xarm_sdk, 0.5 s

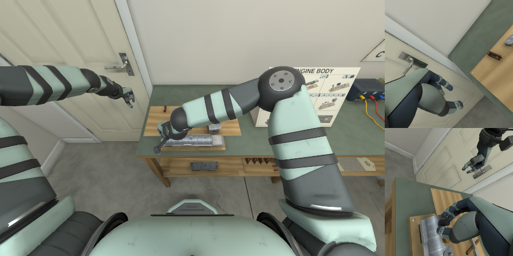R 434 125 942, 4 4 -100, 79 61 5, 18, tips 12 25 104, 20 55 106, 5 55 105, -8 34 52. L 606 307 985, -1 0 -100, -100 0 1, 16, tips 12 -19 105, 12 -60 105, 5 -36 62, -9 -34 56. Base. Head 0 55. Camera 127 2 1454, 57 0 -82, 0 -100 0
right.set_servo_cartesian([434.5, 124.7, 942.2, 177.1, -0.3, 127.6])
right.set_gripper_position(186)
right.move_thumb(12.1, 24.9, 104.1)
right.move_index(20.1, 54.7, 105.7)
right.move_middle(5.4, 55.4, 105.1)
right.move_ring(-8.2, 33.8, 52.2)
left.set_servo_cartesian([606.2, 306.9, 984.6, 179.5, -0.1, -89.9])
left.set_gripper_position(167)
left.move_thumb(12.3, -19.5, 105.1)
left.move_index(12.5, -59.7, 105.5)
left.move_middle(5.5, -36.2, 62.2)
left.move_ring(-8.5, -33.6, 55.6)
base.move(0.0, 0.0, 0.0)
head.move(0.0, 55.1)

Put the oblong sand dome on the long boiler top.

right.set_servo_cartesian([434.6, 124.7, 942.2, 177.1, -0.2, 127.6])
right.move_thumb(12.2, 24.6, 104.2)
right.move_index(20.1, 54.8, 105.7)
right.move_middle(5.4, 55.2, 105.0)
right.move_ring(-8.2, 33.8, 55.1)
left.set_servo_cartesian([606.3, 306.8, 984.4, 179.5, -0.2, -89.9])
left.set_gripper_position(309)
left.move_thumb(12.3, -7.4, 105.9)
left.move_index(13.5, -72.7, 106.5)
left.move_middle(4.5, -39.2, 79.2)
left.move_ring(-8.5, -33.6, 55.7)
